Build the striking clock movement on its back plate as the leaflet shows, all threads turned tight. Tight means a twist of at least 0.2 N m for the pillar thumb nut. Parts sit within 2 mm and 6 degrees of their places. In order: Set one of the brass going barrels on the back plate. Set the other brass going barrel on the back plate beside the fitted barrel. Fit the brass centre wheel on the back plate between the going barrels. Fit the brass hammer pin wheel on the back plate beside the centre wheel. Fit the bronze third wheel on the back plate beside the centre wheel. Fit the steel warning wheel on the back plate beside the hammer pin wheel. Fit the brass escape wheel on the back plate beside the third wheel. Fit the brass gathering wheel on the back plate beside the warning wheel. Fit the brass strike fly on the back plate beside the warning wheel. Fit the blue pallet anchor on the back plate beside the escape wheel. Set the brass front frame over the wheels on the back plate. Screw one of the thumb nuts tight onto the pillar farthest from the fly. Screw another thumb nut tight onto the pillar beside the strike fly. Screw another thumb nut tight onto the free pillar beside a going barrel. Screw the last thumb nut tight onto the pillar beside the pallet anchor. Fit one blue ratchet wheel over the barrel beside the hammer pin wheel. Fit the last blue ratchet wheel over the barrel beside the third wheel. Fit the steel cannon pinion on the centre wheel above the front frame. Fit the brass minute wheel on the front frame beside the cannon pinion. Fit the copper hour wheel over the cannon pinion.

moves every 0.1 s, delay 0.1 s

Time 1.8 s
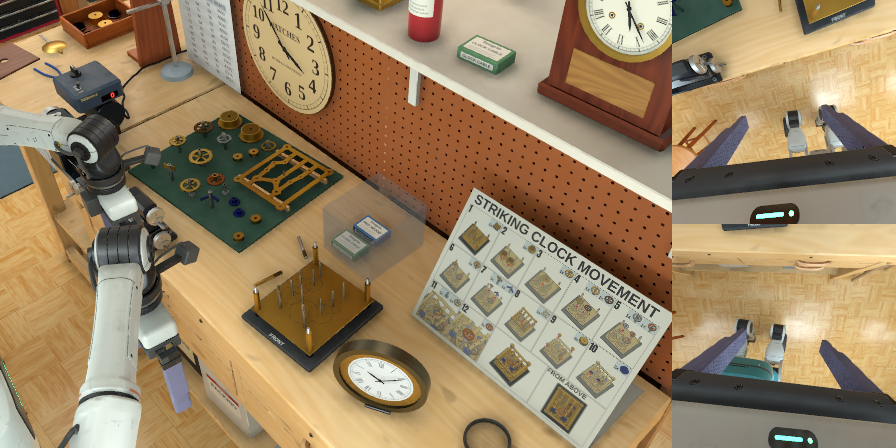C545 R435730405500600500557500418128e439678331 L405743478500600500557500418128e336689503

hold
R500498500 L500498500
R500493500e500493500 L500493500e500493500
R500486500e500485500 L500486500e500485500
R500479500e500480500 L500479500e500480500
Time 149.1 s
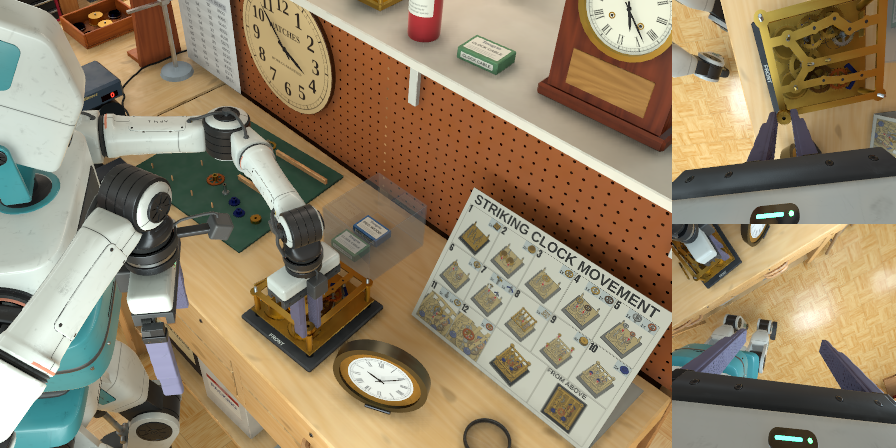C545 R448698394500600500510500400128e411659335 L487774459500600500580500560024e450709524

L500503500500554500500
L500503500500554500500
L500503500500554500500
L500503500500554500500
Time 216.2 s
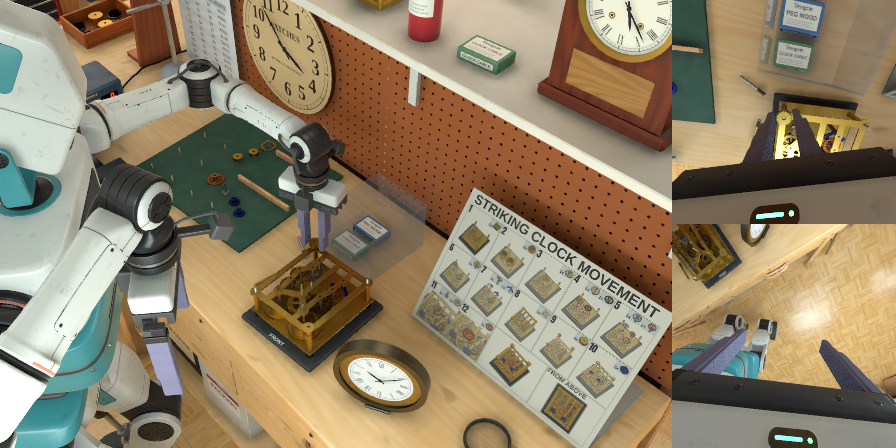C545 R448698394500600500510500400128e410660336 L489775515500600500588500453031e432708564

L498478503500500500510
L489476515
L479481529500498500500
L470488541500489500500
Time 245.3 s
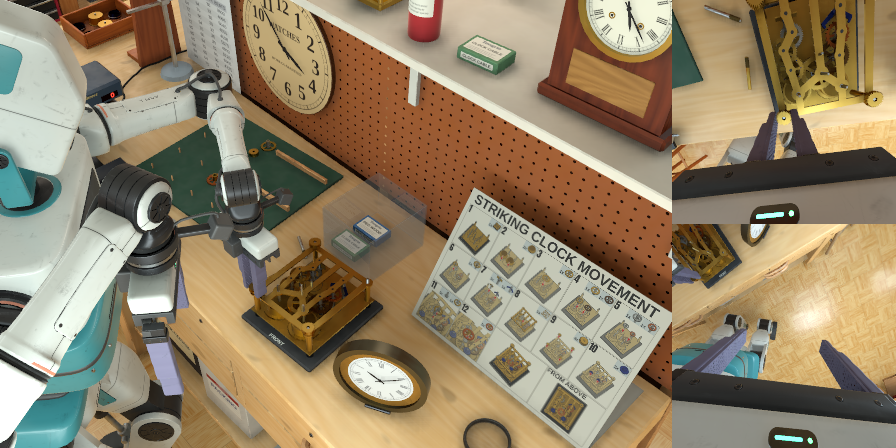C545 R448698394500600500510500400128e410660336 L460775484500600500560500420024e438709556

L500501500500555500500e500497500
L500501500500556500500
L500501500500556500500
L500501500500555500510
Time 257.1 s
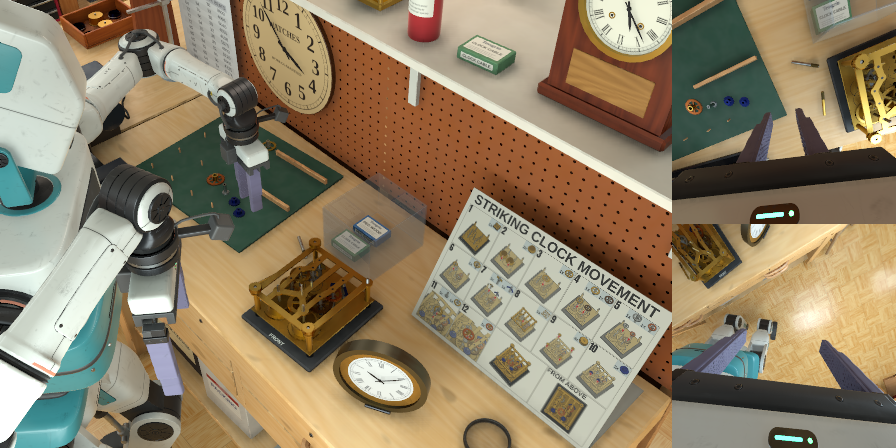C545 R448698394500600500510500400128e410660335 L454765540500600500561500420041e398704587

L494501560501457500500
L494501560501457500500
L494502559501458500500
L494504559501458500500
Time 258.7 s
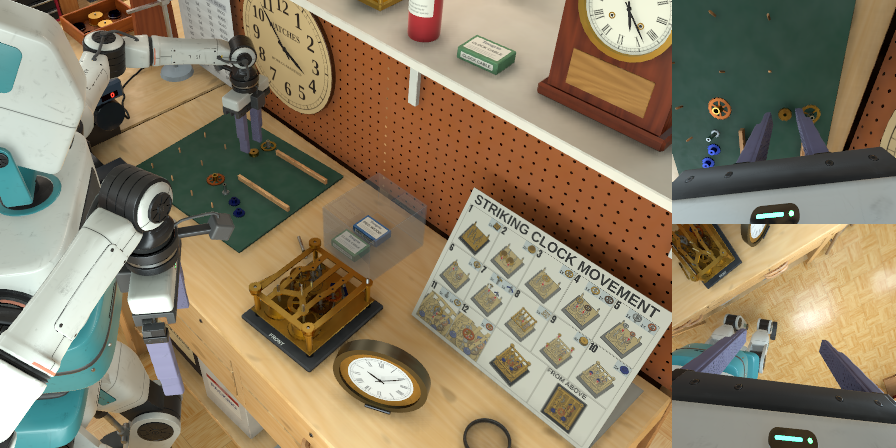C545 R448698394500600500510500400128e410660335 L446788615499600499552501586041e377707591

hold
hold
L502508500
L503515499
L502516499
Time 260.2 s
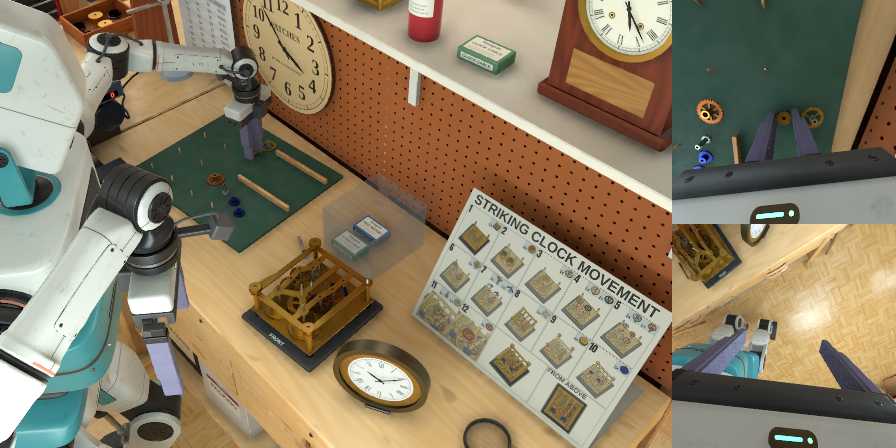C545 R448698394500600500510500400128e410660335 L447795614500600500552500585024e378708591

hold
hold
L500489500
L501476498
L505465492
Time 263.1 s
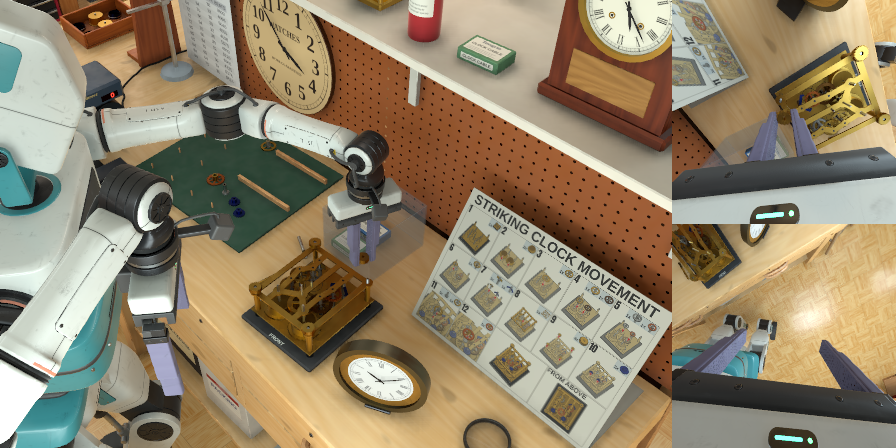C545 R448698394500600500510500400128e411660335 L514765491499600500409499458024e449701530

L504517496500497499500
L501510500499498500500
hold
hold
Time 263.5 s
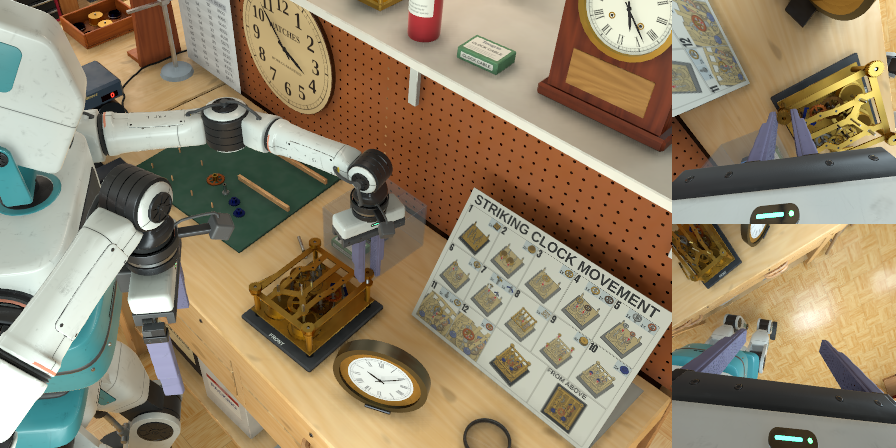C545 R448698394500600500510500400128e411660335 L515771489500600500411500454024e450705525

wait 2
L500499501
L500501501
L500503501
L500506500
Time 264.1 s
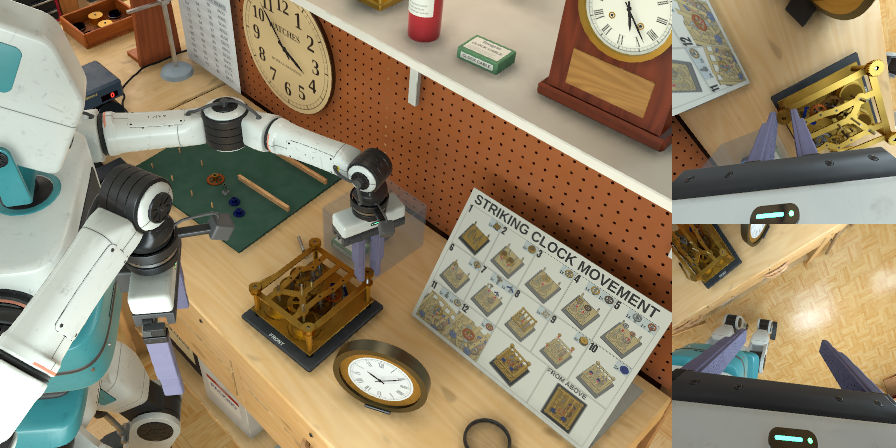C545 R448698394500600500510500400128e411660335 L515771489500600500411500454024e450705526

L500506500
L500506500
L500506500
L500505500
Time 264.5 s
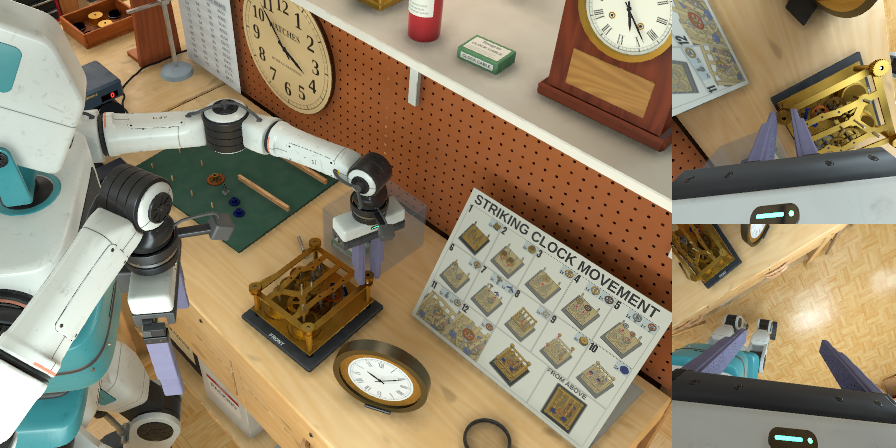C545 R448698394500600500510500400128e411660335 L515774489500600499411500454024e450706526

L500503500
hold
hold
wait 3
L500501500500516500500
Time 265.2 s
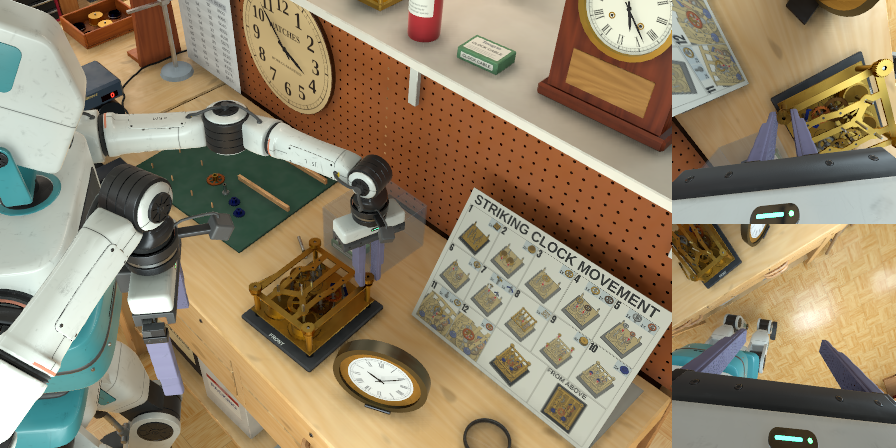C545 R448698394500600500510500400128e411660335 L516774489500600500411500454024e450707526

L500501500500537500500
L500501500500549500500
L500501500500552500500
L500501500500553500500
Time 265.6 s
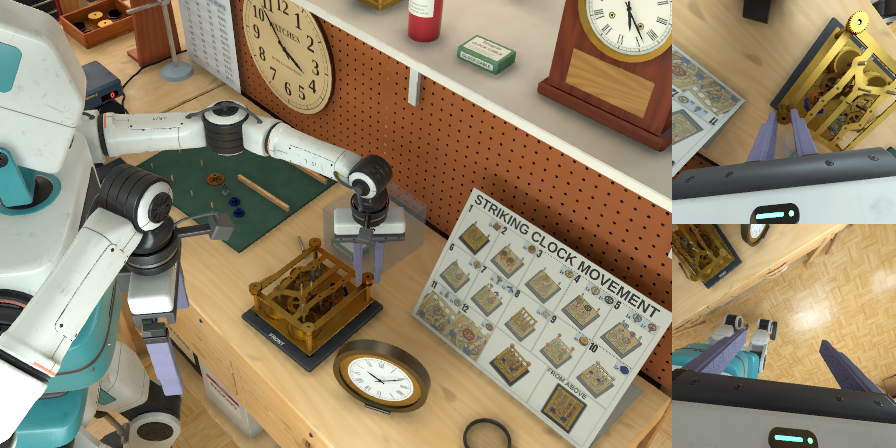C545 R448698394500600500510500400128e411660335 L516774489500600500400500508024e450707525

L500501500500553500500
L499501500500553500500
L499501500500552500500
L499501500500552500500
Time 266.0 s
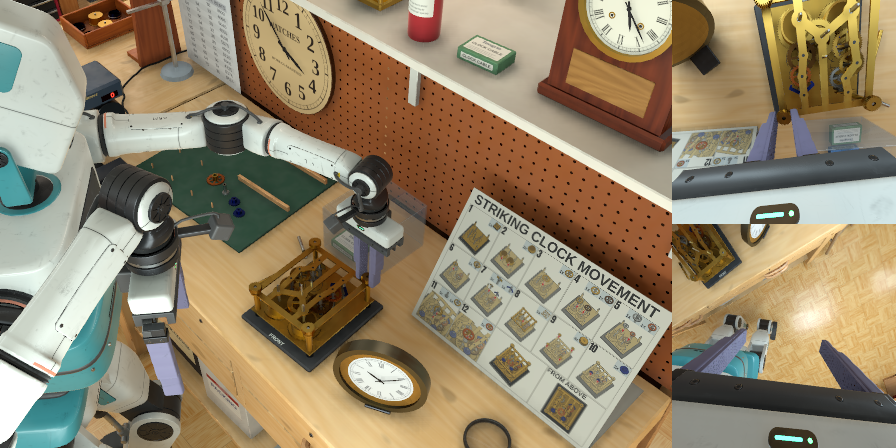C545 R448698394500600500510500400128e411660335 L516774489500600500436500576024e450706525

L499501500500553500500
L499501500500553500500
L499501500500552500500
L499501501500552501500
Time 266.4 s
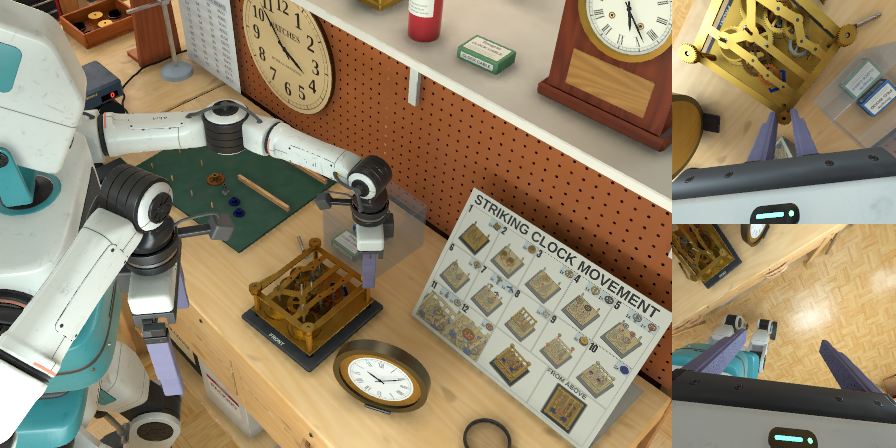C545 R448698394500600500510500400128e411660335 L516775489501600500509500600024e450706526

L499501501500553501500
L499501501500553500500
L499501501500552500500
L499501501500552500500
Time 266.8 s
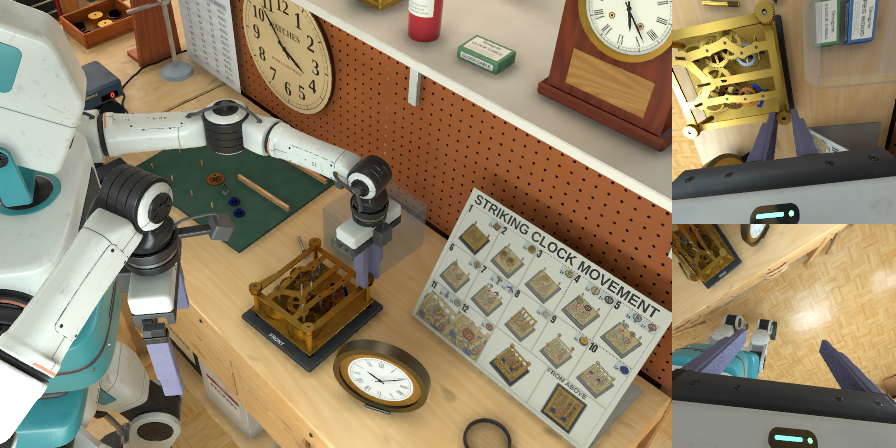C545 R448698394500600500510500400128e411660335 L516775489501600499577500564024e450706526

L499501501501552500500
L499501501501553500500
L500501501501553501500
L500500501500552501500
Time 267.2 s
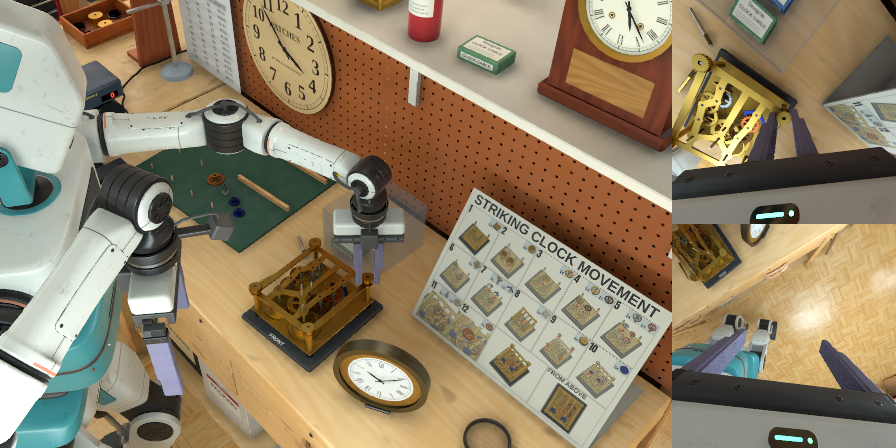C545 R448698394500600500510500400128e411660335 L516775489500600500600500490024e450706526

L500500501500552500500
L500500501500553500500
L500500501500553500500
L500500501500552500500
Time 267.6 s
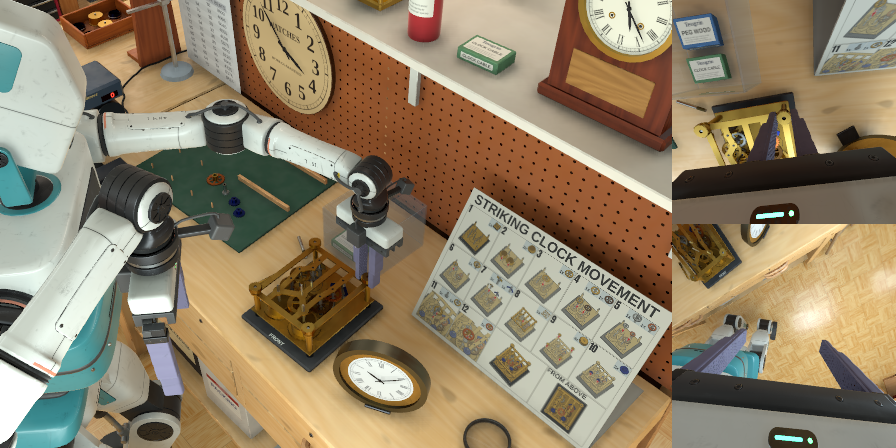C545 R448698394500600500510500400128e411660335 L516775489500600500563500422024e450706525

L500500501500552500510
L500500501500552500508
L500500501500551500500
L500500501500521500500
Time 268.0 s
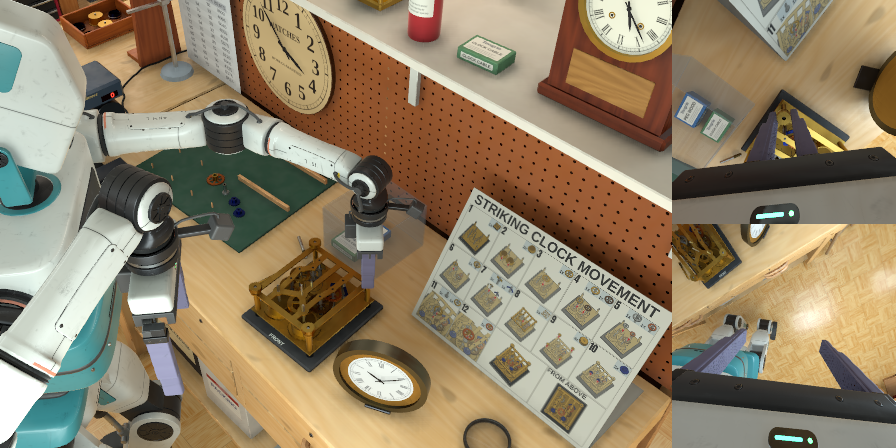C545 R448698394500600500510500400128e411660335 L516775489500600500490500400027e450706525

L500499500500477500500
L500499499500451500500
L500499499500445500500
L500500499500445500500
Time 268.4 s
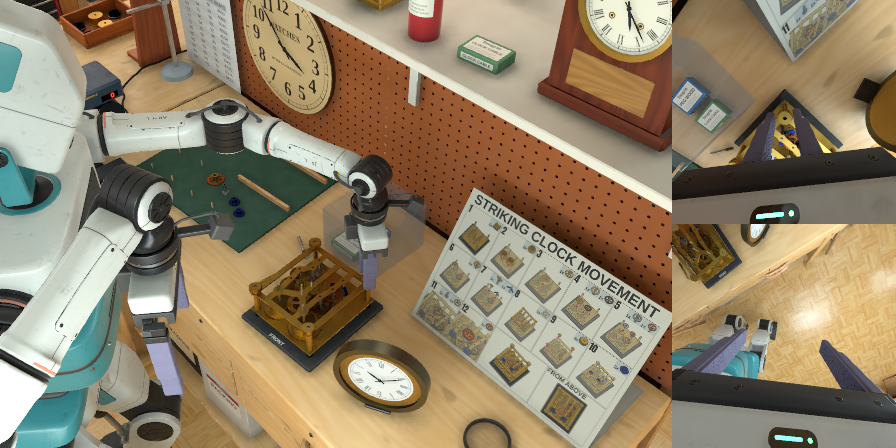C545 R448698394500600500510500400128e411660335 L516774490500600500525500403032e450706526

L500500500500445500500
L500500500500445500500
L500500500500444500500
L500500500500444500500
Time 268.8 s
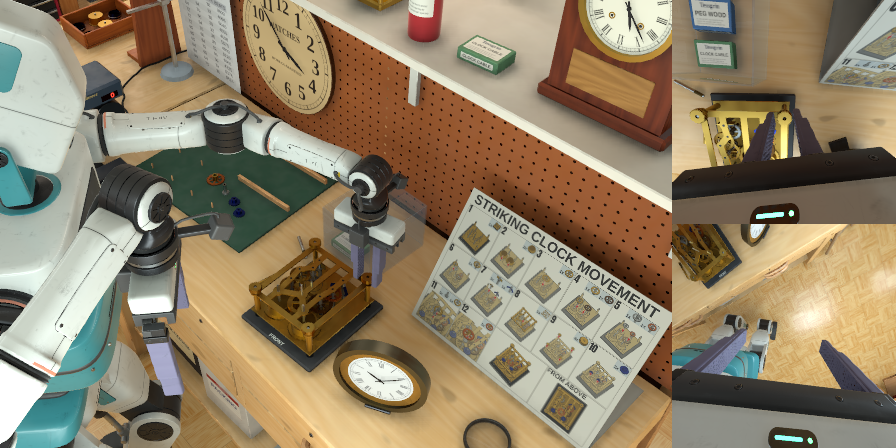C545 R448698394500600500510500400128e411660335 L516774490500600500588500453032e450706525

L500500500500445500500
L500500500500445500500
L500500500500445500500
L500500500500445500500
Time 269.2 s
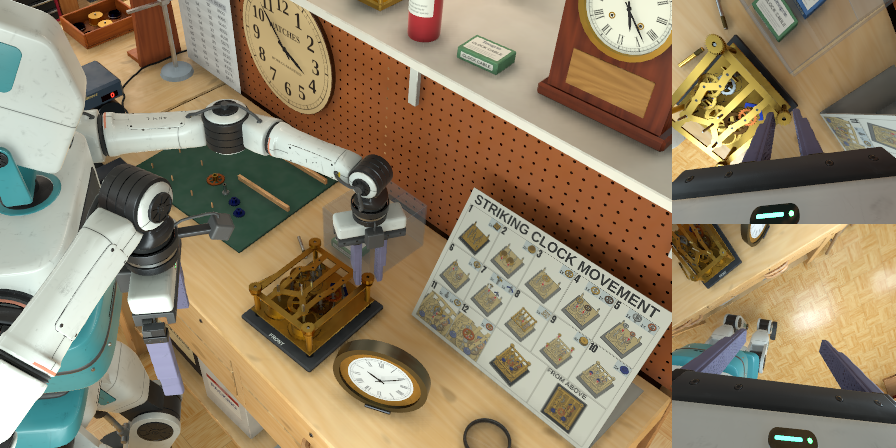C545 R448698394500600500510500400128e411660335 L516774489500600500594500534032e450706525

L500500500500444500500
L500500500500444500500
L500500500500445499500
L500500500500445500500
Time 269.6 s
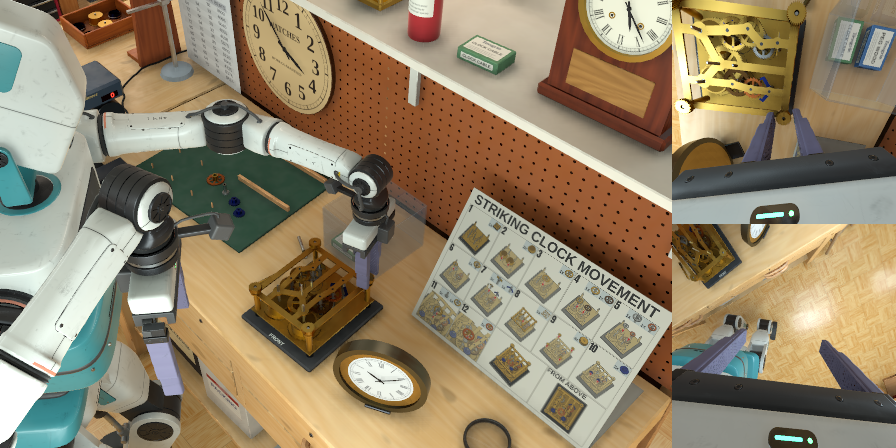C545 R448698394500600500510500400128e411660335 L516774489500600500538500592032e450706525

L500501500500445500500
L500501499500445500500
L500500500501444500500
L500499500500444500500
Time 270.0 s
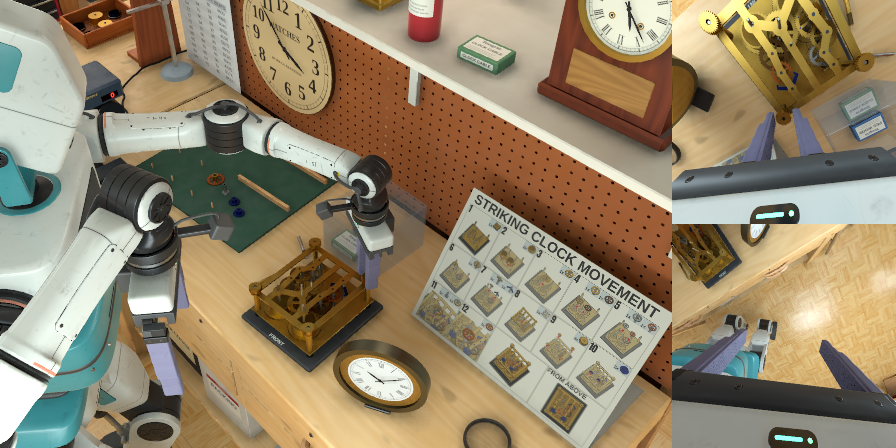C545 R448698394500600500510500400128e411660335 L516775489500600500458500591032e450706526

L500500500500445500500
L500500500500445500500
L500500499500445500500
L500500500500445500500
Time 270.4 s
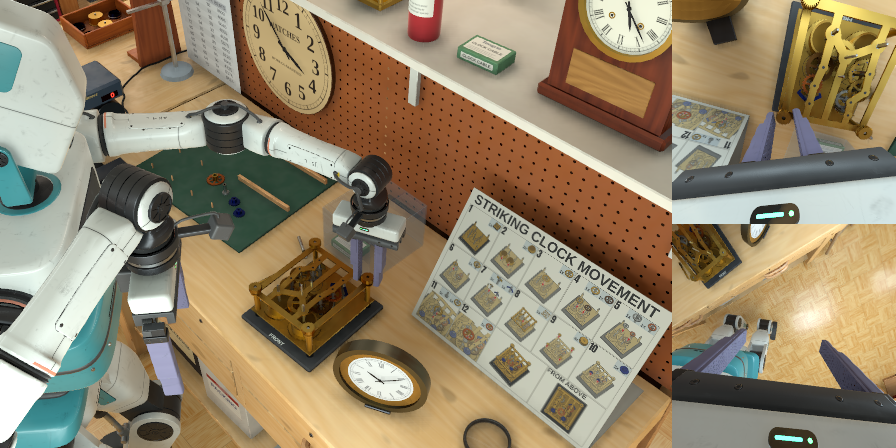C545 R448698394500600500510500400128e411660335 L516774489500600500404500530032e450706526

L500500501500445500486
L500500500500444500500
L500500500500445500500
L499500500500461500500
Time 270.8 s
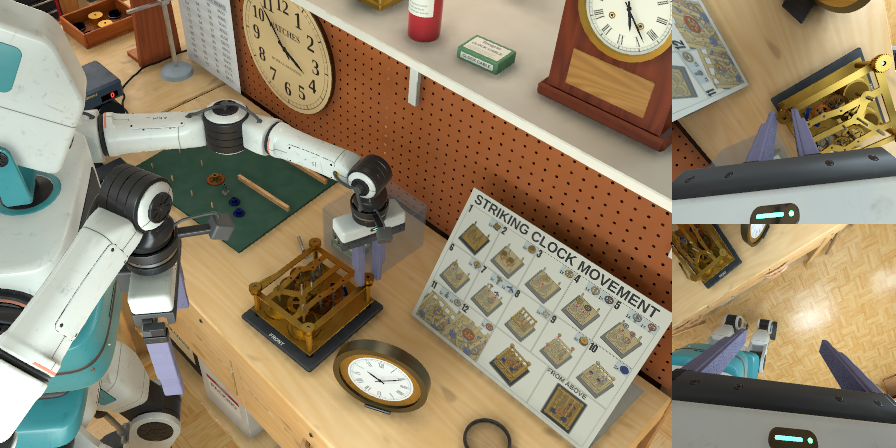C545 R448698394500600500510500400128e411660335 L516774489500600500414500449024e450706526

L500500500500483500500
hold
L500500500500500500491
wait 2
L500500500500524500500
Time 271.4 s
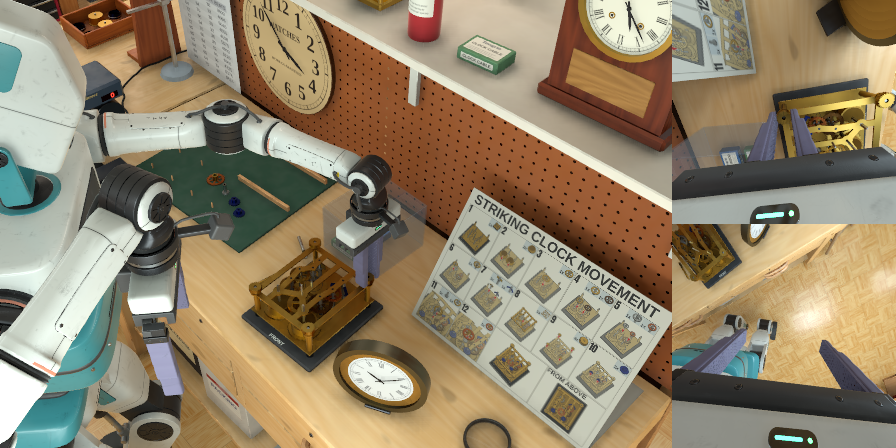C545 R448698394500600500510500400128e411660335 L516774489500600500429500429024e450706526

L500500500500547500500
L500500500500555500500
L500500500500555500500
L500500500500555500500
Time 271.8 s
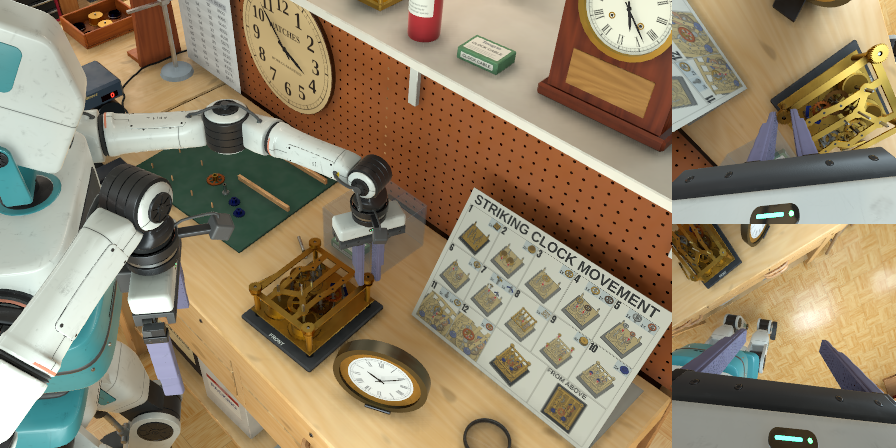C545 R448698394500600500510500400128e411660335 L516774489500600500403500477024e450706526

L500500500500555500500
L500500500500556500500
L499500500500556500500
L499500500500555500500
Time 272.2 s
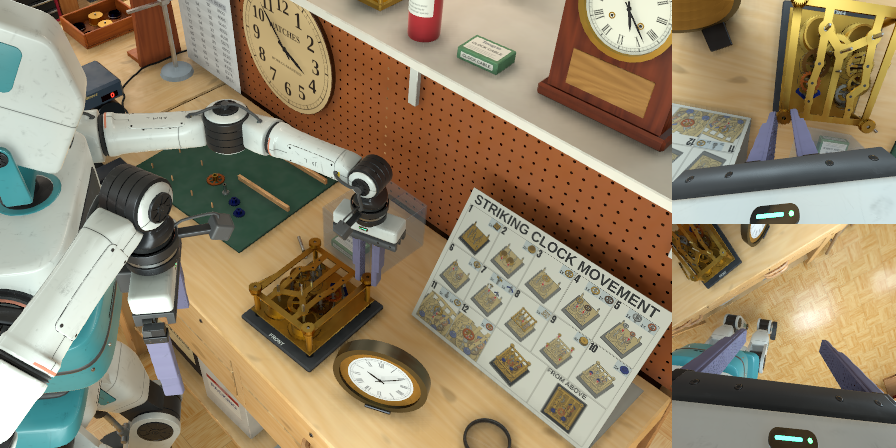C545 R448698394500600500510500400128e411660335 L516774489500600500417500556024e450706526

L499500500500555500500
L499500500500556500500
L499500500500556500500
L499501501500555500500
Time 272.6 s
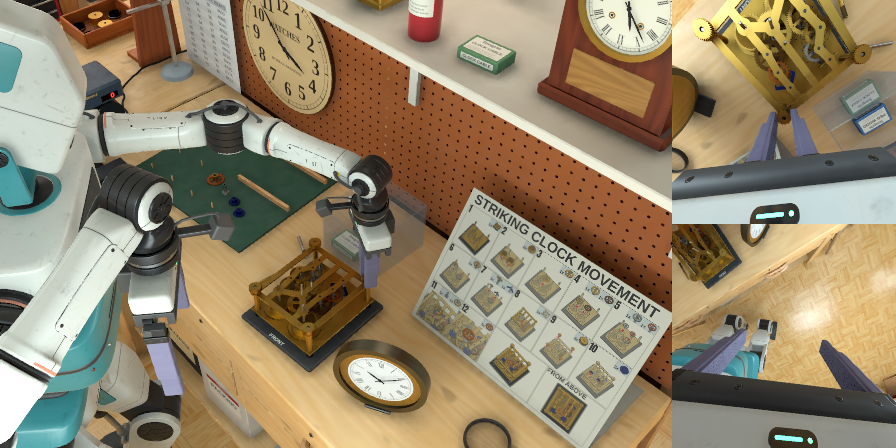C545 R448698394500600500510500400128e411660335 L516774489500600500486500599024e450706526

L499501501501555500500
L499501501501555500500
L499501501501556501500
L499501501500556501500
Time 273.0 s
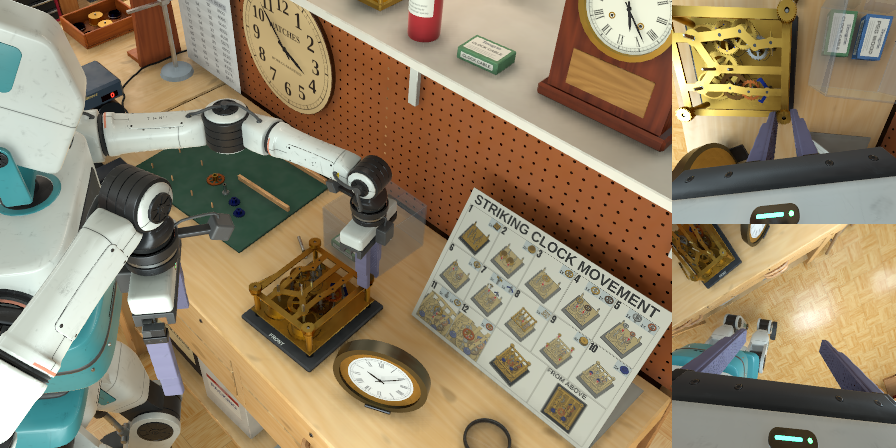C545 R448698394500600500510500400128e411660335 L516774489501600500564500577024e450706526

L499501501500555500500
L499501501500555500500
L499501501501555501500
L500501501501555500500
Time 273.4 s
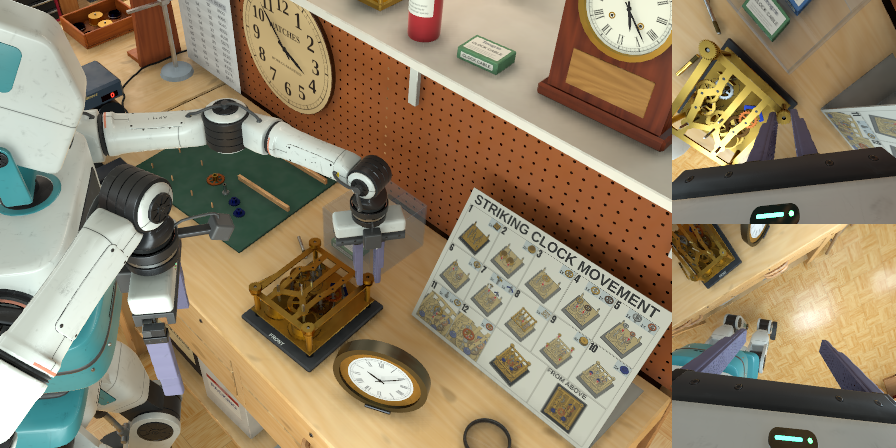C545 R448698394500600500510500400128e411660335 L516774489501600499600499505024e450706526

L500501501500556500500
L500501501500556501500
L500501501500555500500
L500501501500555500500
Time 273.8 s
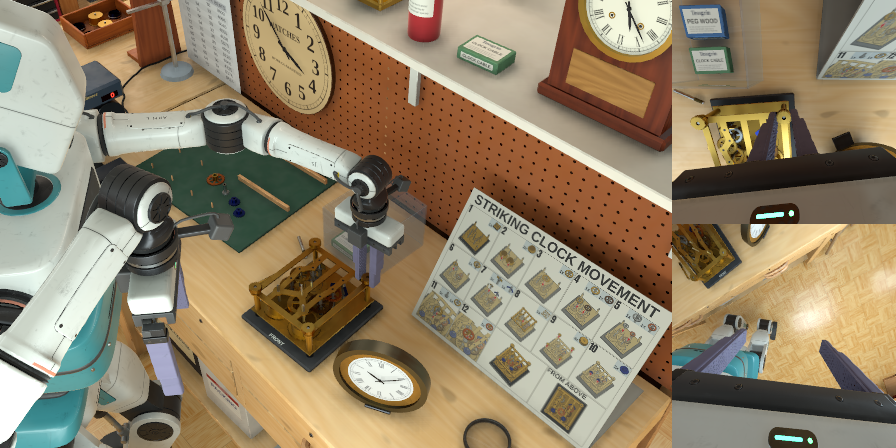C545 R448698394500600500510500400128e411660335 L516775489500600499570500429024e450706525

L500501501501555500510
L500501501501555500508
L500501501500548500500
L500501501500510500500
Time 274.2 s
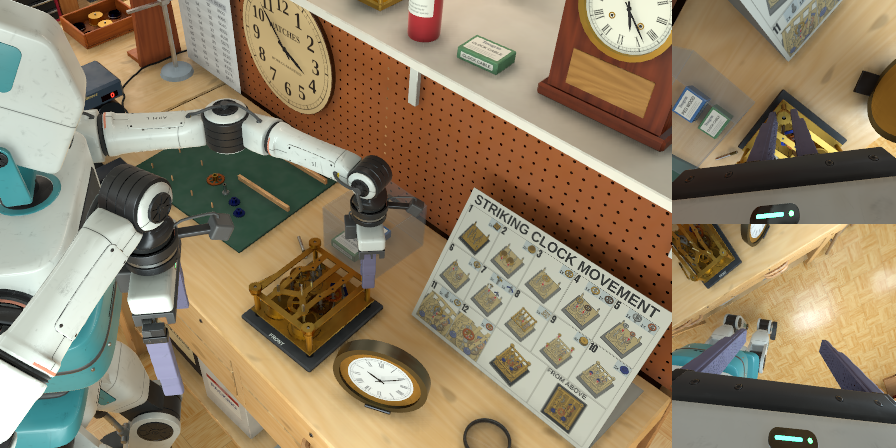C545 R448698394500600500510500400128e411660335 L515775489500600500496500400024e450706526

L500500499500468500500
L500499499500448500500
L500499499500445500500
L501500500500445500500
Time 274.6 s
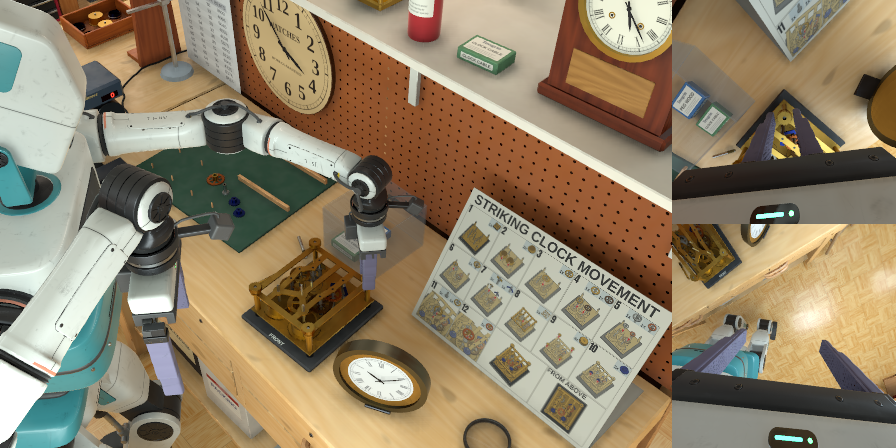C545 R448698394500600500510500400128e411660335 L515775489500600500520500402032e450706526

L500500500500444500500
L500500500500444500500
L500500500500445500500
L500500500500445500500
